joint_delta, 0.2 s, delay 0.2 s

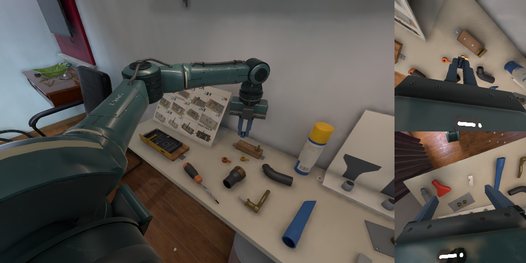R joints 110 43 -89 112 -70 98 -109, 389 -148 207, 0 0 -100, 0 100 0, 110. L joints 98 44 -96 78 95 -90 62, 547 284 109, 1 0 -100, 48 -88 0, 14. Torso joints 254. Base. Head 45 35. Camera 92 62 452, 58 57 -58, 70 -71 0

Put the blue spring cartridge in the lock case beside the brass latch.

L506612512561490477399486 B500500500
